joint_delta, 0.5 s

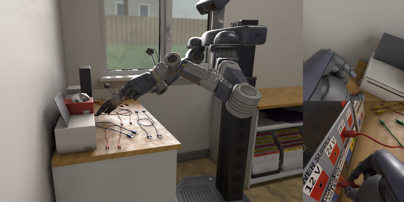R joints 4 51 -58 52 -11 -77 147, 703 -135 799, 70 12 -70, 10 -99 -7, 0, tips 16 36 124, 19 58 126, 7 45 62, -10 43 56, -22 42 51. L joints 75 65 -79 121 33 -70 105, 528 268 997, 56 -47 -69, -65 -76 -1, 18, tips 15 -24 124, 16 -70 125, 6 -43 75, -10 -40 66, -22 -39 60. Torso joints 521. Base. Camera 518 1121 1175, -11 -97 -23, -99 12 0

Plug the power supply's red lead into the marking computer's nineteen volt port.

R497500500496495509511499t504525489i502473487m500500501r499500501l500500501 L500500500499500500500501t500500500i500500500m500500500r500500499l500500500 B500500500
